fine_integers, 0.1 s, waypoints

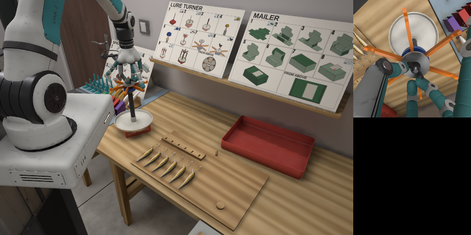R 142 532 1097, 0 0 -100, 56 83 0, 20, tips 0 -20 148, 112 -37 130, 5 16 146, -10 14 147, -112 -36 129. Base. Camera 420 -452 1561, -6 83 -56, 100 7 -1
14248,53208,109706,9127,30034,-69,1980,0,-2013,14780,11209,-3657,12985,484,1557,14559,-1019,1394,14692,-11231,-3621,12941,0,0,0

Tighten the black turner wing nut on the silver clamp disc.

13977,53426,109704,7423,30558,23,2235,0,-2213,14780,11382,-3716,12806,1132,1473,14671,-1004,1385,14691,-11239,-3621,12933,10,12,-5
